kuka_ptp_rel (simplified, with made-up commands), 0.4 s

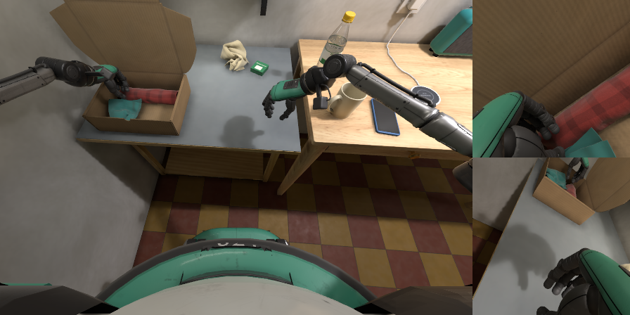R joints 56 46 -59 91 85 -58 -39, 523 -131 80, 1 1 -100, 34 94 1, 24, tips 15 27 124, 21 67 125, 4 66 125, -13 67 122, -28 69 110. L joints 73 58 -84 65 79 -28 8, 647 418 63, 10 -1 -99, -99 6 -10, 17, tips 15 -31 125, 21 -63 126, 4 -62 125, -13 -63 121, -27 -65 109. Torso joints 233. Base. Head 0 55. Camera 128 0 544, 46 0 -89, 0 -100 0

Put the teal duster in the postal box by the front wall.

R: PTP_REL {A1 -0.02, A2 0.06, A3 0.01, A4 0.09, A5 0.00, A6 0.02, A7 0.03}
R: GRIP(24.6)
L: PTP_REL {A1 -0.15, A2 1.21, A3 0.39, A4 2.18, A5 -3.82, A6 3.04, A7 3.47}
L: GRIP(17.2)
